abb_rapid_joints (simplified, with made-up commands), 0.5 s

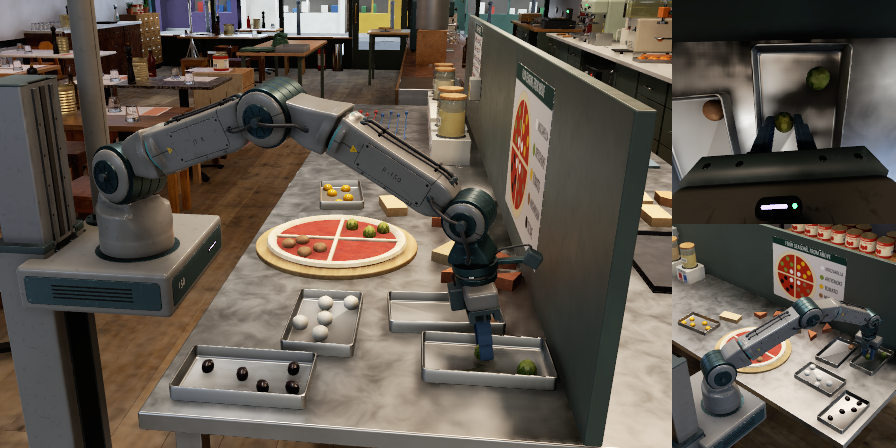R joints 26 62 10 57 -5 53 -23, 732 -241 24, 18 1 -98, 7 -100 0, 27. Torso joints 557. Base. Camera 607 -1195 564, -11 94 -34, 99 12 0
MoveAbsJ [25.6,61.8,9.9,56.7,-5.3,52.7,-22.9], v10, fine, tool0;
g_MoveTo 27.5;
Set_torso [556.9];
Set_base [0.0,0.0,0.0];

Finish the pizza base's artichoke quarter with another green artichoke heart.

MoveAbsJ [25.5,58.6,10.2,58.2,-5.2,54.4,-22.9], v30, fine, tool0;
g_MoveTo 23.4;
Set_base [-0.1,0.0,0.0];
